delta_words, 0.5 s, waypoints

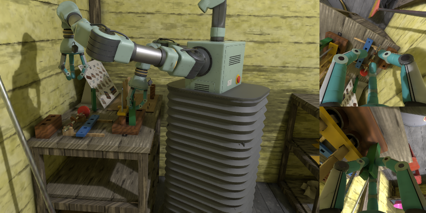R -115 358 1198, -20 98 -4, 43 5 -90, 18, tips 0 -18 146, 13 8 145, -15 8 146. L -343 194 1053, 0 100 0, -58 0 -81, 27, tips 0 22 147, 19 -11 146, -19 -11 147. Base. Camera 1253, 1 29 96, 100 -3 0

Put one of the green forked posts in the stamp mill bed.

R down 6 close 15t499514493i492494496m514485490 L right 0t500500500i500500500m499499500 B500500500
